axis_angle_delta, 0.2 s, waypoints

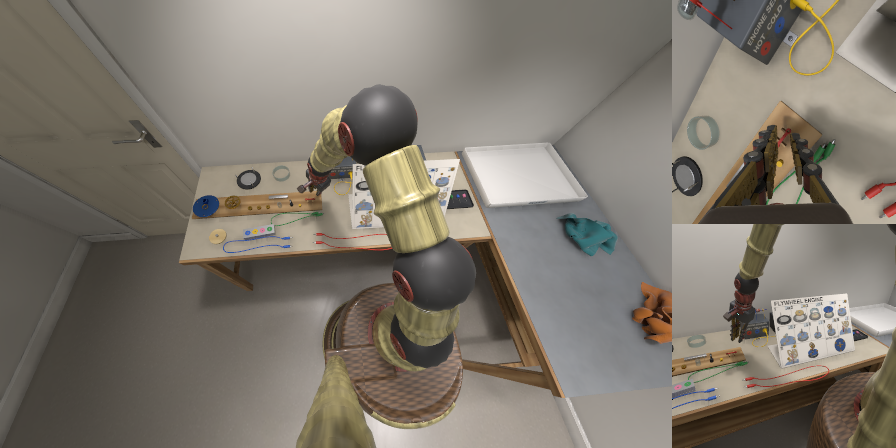R 630 225 109, 31 11 -94, -73 -61 -31, 18. Base. Camera 39 188 926, 45 -4 -89, -8 -100 0

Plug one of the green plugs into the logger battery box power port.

position: -4.2 4.7 -0.9; rotation: 0.23 0.40 -0.89 16.7; gripper: 1.7
base: 0.0 0.0 0.0
